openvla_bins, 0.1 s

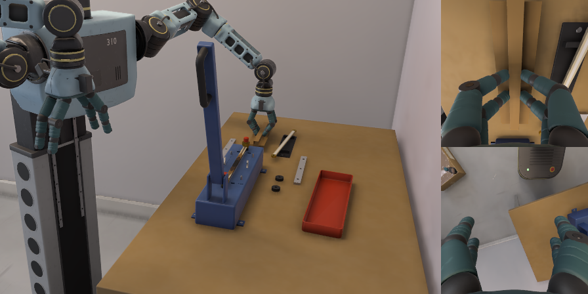R -279 -25 915, -3 92 38, 57 -30 77, 112, tips 19 -66 131, 19 66 131, -19 66 131, -19 -66 131. L 146 -58 1716, -3 93 38, 96 13 -23, 12, tips 19 15 130, 19 -13 130, -19 -13 131, -19 15 130. Base. Camera 640, 3 -92 -38

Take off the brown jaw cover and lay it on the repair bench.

128 128 128 128 128 128 255 128 128 128 128 128 128 128 128 128 128 128 128 128 131 129 128 128 128 0 128 128 128 128 128 128 128 128 128 128 128 128 128 128 128
